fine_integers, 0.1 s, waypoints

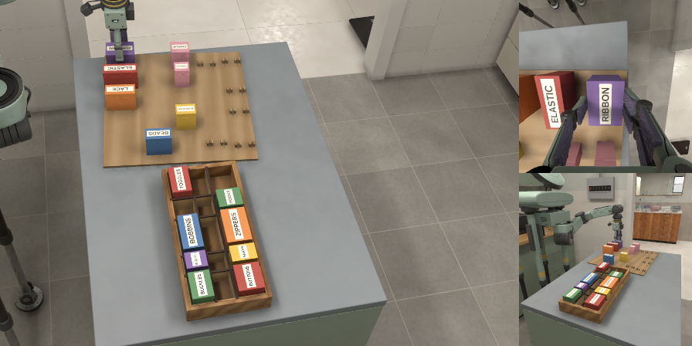R 512 313 950, 0 0 -100, 10 100 0, 53. Base. Camera 462 -1129 2136, 21 61 -76, 97 -23 8
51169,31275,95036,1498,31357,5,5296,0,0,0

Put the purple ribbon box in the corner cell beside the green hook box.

51168,31275,95235,1580,31380,-2,4340,-18,43,5
